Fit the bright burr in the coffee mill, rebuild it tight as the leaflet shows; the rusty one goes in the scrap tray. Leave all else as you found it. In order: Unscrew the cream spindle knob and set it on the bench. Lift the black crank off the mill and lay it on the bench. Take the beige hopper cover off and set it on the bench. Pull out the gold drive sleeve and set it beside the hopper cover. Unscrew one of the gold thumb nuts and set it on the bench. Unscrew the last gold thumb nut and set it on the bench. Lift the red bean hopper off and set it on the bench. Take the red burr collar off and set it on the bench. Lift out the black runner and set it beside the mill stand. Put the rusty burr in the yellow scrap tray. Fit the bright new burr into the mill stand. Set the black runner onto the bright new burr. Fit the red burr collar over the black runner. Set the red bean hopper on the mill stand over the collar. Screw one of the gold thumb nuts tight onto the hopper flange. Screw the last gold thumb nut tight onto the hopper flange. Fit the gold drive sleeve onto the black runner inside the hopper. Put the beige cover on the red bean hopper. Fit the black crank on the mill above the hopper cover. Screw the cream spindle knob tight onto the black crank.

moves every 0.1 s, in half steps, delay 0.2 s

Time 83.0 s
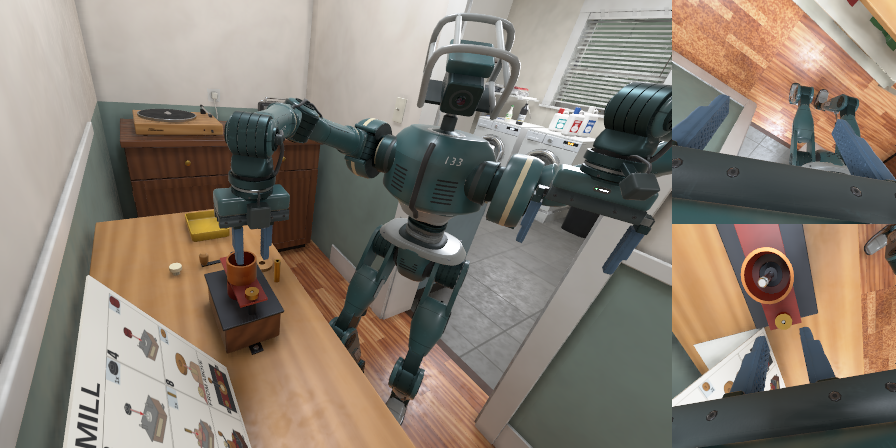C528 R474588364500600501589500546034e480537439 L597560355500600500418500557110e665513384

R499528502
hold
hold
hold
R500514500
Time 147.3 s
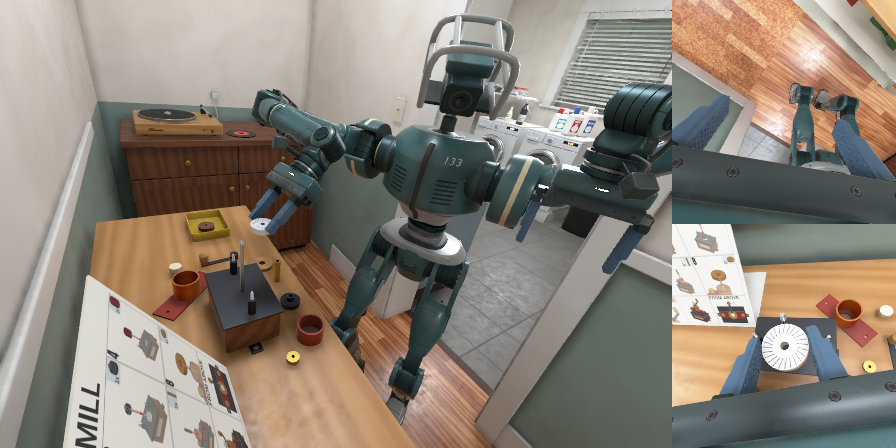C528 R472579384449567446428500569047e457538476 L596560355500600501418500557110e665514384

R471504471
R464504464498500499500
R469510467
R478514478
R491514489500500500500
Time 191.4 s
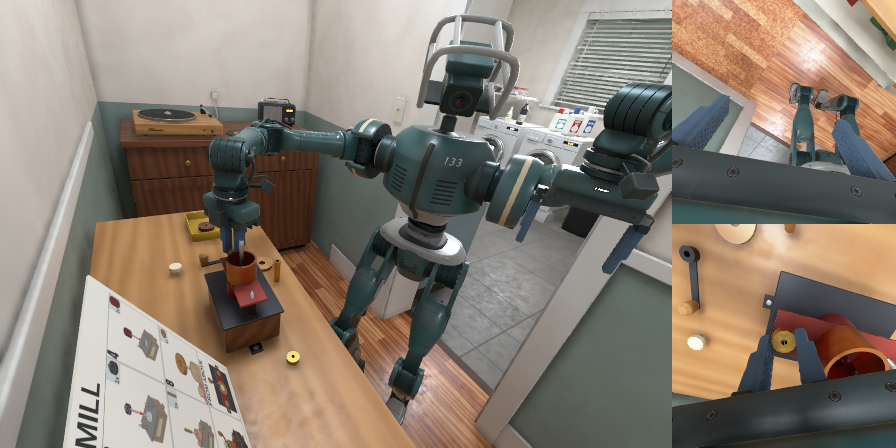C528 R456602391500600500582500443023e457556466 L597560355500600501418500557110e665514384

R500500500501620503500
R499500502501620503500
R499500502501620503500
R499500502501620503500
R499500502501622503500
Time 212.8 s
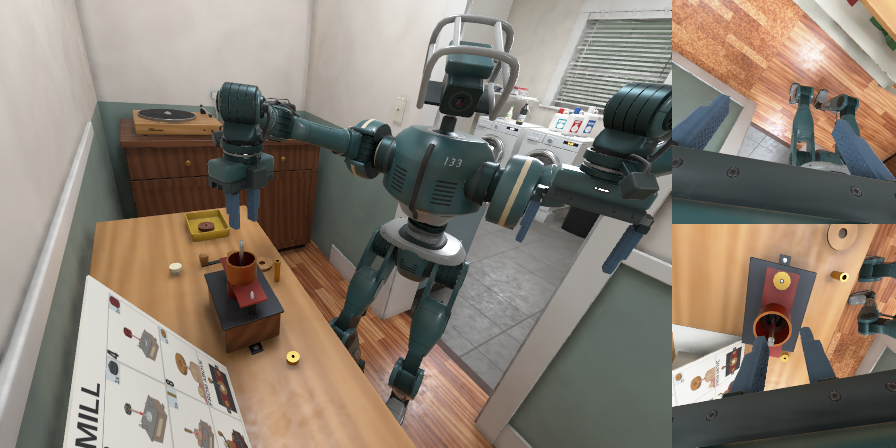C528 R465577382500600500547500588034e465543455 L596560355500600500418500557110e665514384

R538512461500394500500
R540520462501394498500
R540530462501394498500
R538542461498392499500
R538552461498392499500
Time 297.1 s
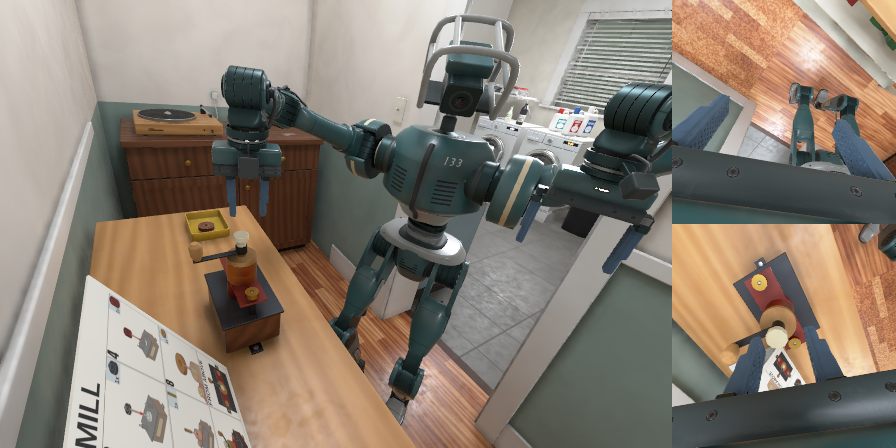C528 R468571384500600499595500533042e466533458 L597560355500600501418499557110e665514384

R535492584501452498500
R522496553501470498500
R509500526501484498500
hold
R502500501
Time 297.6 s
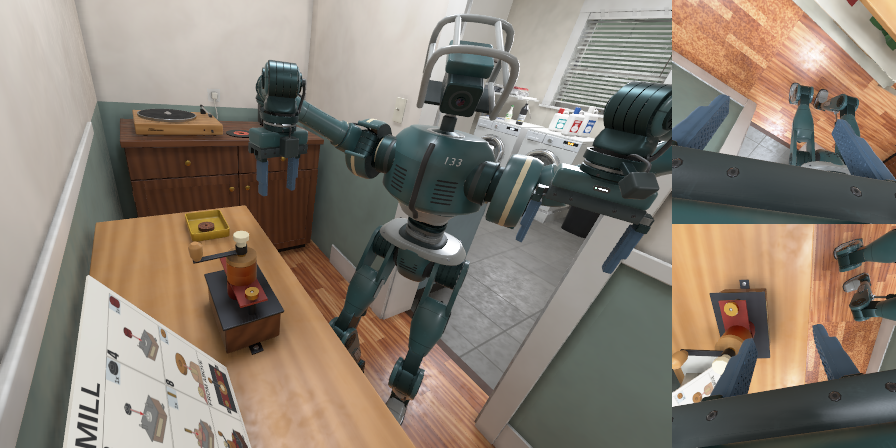C528 R477569407500600499571500570059e460530479 L597560355500600501418499557110e665514384

hold
hold
hold
hold
hold
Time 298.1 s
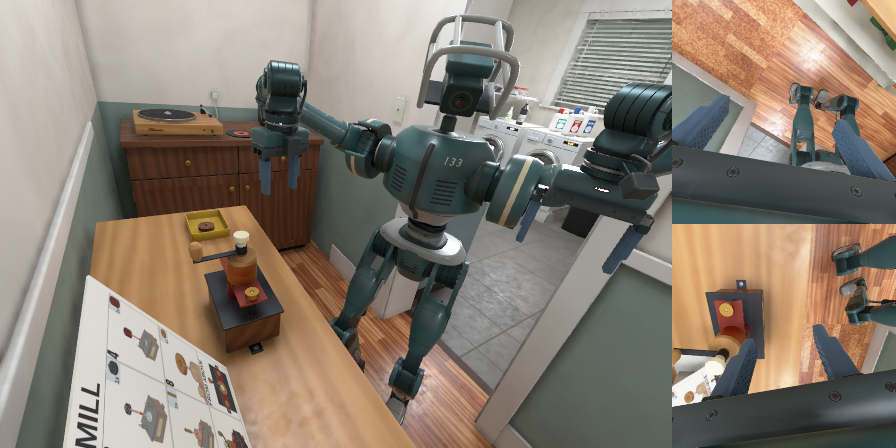C528 R477569408501600499570500572059e459530480 L596560355500600501418499557110e665514384

hold
hold
hold
hold
hold
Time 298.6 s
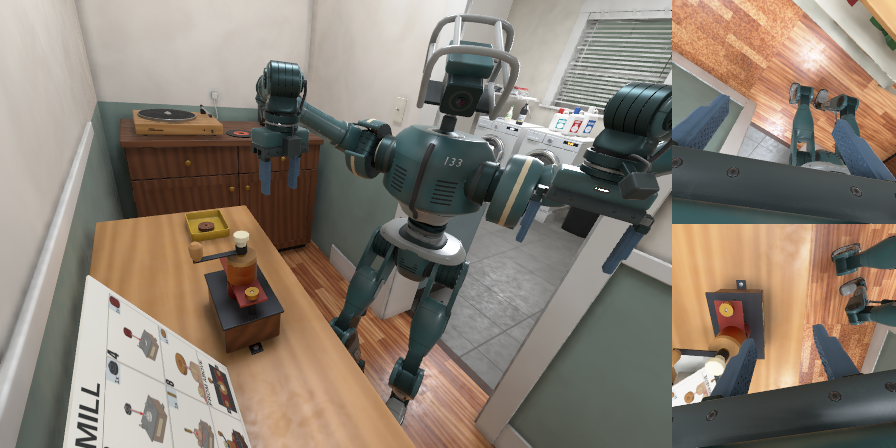C528 R477569408501600499570500572059e459530480 L596560355500600500418500557110e665514384

done
